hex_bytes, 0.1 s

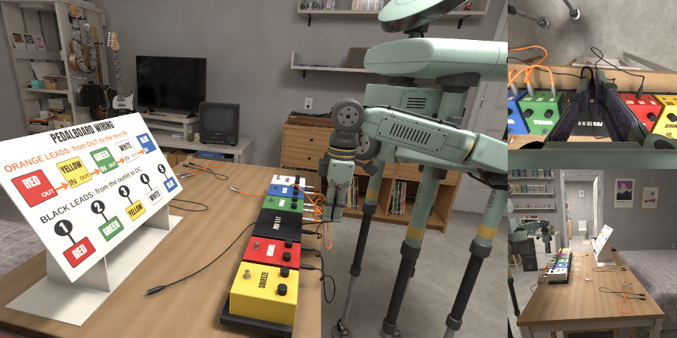R 210 327 627, 0 100 0, -16 0 -99, 9. Base. Camera 1216, 2 33 94, 100 -5 0

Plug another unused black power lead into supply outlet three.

80180A88D800800800FF4800800800
